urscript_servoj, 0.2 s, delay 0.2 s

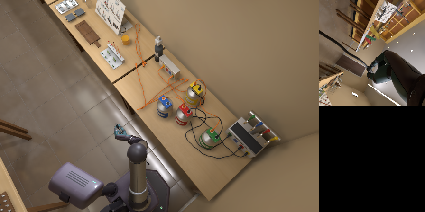R joints -47 40 3 125 -65 -77 -74, 208 473 976, 26 96 -9, -97 26 -1, 3, tips 14 34 124, 17 59 126, 7 45 63, -10 43 56, -22 42 51. Torso joints 663. Base. Camera 221 -16 2332, 22 29 -93, 78 -63 -1
servoj([-0.8228, 0.6926, 0.0581, 2.1740, -1.1305, -1.3421, -1.2920])
rq_move(247)
set_thumb([0.014, 0.034, 0.124])
set_index([0.017, 0.059, 0.126])
set_middle([0.007, 0.045, 0.063])
set_ring([-0.010, 0.043, 0.056])
set_little([-0.022, 0.042, 0.051])
set_torso([0.663])
set_base([0.000, 0.000, 0.0000])

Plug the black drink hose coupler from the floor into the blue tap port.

servoj([-0.8237, 0.6862, 0.0573, 2.1743, -1.1312, -1.3406, -1.2861])
rq_move(255)
set_thumb([0.017, 0.054, 0.117])
set_index([0.019, 0.039, 0.118])
set_torso([0.705])
